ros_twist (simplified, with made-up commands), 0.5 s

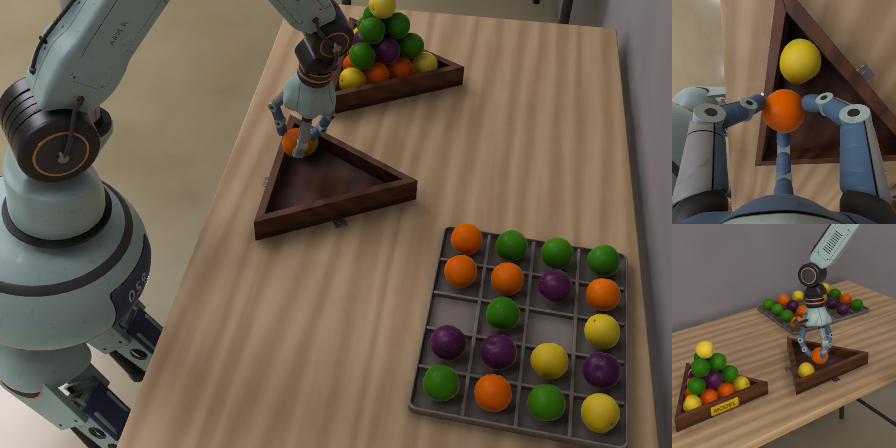R 250 320 92, -23 6 -97, 94 -25 -24, 46, tips 0 -32 146, 27 16 146, -27 15 146. Base. Camera 614 -895 1113, -17 69 -70, 97 24 0

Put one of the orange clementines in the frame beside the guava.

twist: {linear: {x: 0.002, y: 0.000, z: -0.049}, angular: {x: 0.00, y: 0.02, z: 0.00}}
gripper: {position: 0.032}
thumb: {thumb_x: 0.000, thumb_y: 0.000, thumb_z: 0.000}
index: {index_x: 0.000, index_y: 0.000, index_z: 0.000}
middle: {middle_x: 0.000, middle_y: 0.000, middle_z: 0.000}
cmd_vel: {linear: {x: 0.000, y: 0.000}, angular: {z: 0.000}}
